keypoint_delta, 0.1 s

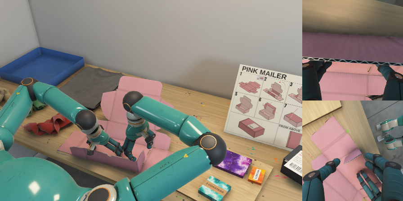R -74 847 896, 3 100 7, -80 7 -60, 60, tips 0 -39 146, 12 38 147, -12 38 146. L -221 933 998, 17 93 33, -93 4 37, 104, tips 0 61 145, 12 -60 146, -12 -59 147. Base. Camera 954, -2 57 82, 100 4 0

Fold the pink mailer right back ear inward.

R533498507470503508487496506t500505500i500495500m500495500 L501507501493499502502501498t500499501i500496500m500500500 B500500500
